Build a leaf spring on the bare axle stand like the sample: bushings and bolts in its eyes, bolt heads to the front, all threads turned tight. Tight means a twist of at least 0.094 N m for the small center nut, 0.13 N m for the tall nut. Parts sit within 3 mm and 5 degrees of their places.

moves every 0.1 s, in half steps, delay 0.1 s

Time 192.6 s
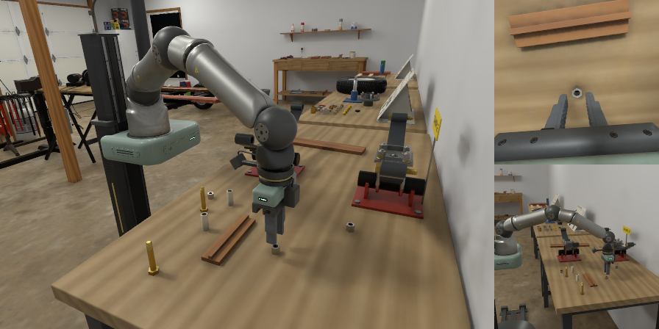C522 R510593378500600501548500588028e455500441

R500498500
hold
hold
R502518500500502500500
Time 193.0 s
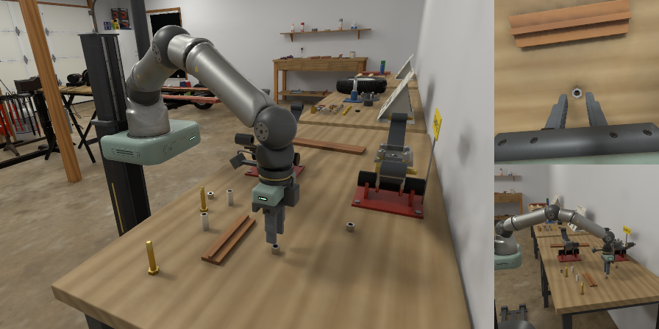C522 R510592378500600500548500588028e455499441

R502534500
R502536500500502500500
R500528502
R500516500
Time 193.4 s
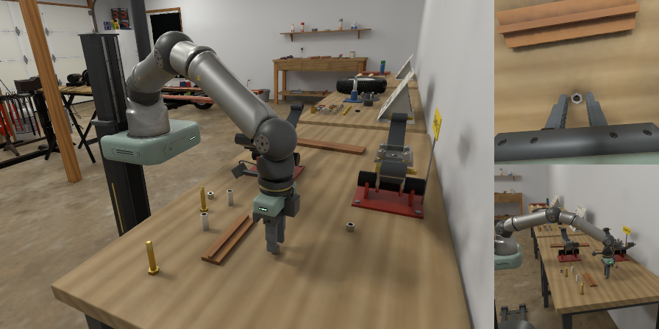C522 R510599378500600500549500587028e456502440

R500506500
hold
R500500500500500500472
R500500500
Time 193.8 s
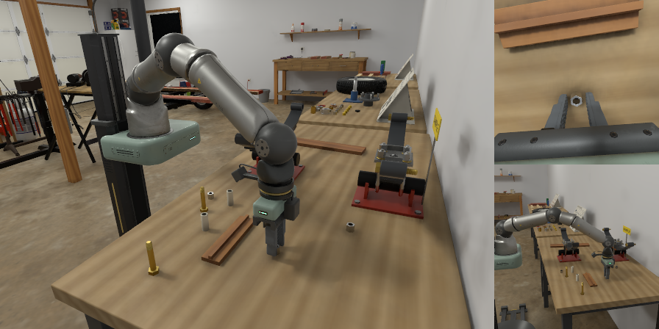C522 R510600378500600500549500587028e456503440

hold
hold
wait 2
R500476502
R501448506500496500500
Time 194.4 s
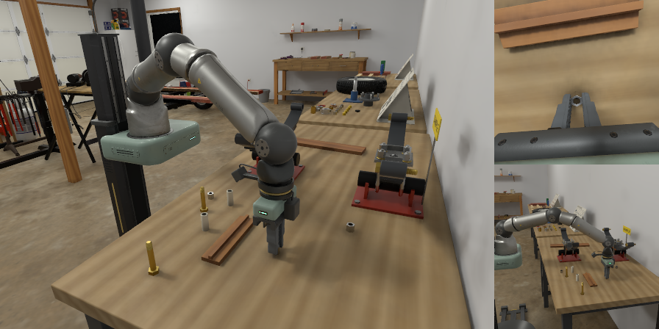C522 R510600378500600500549500587016e456503440

R501414520500486500500
R502398539500474500500
R504402567500456500500e471408534
R504422594502440500500
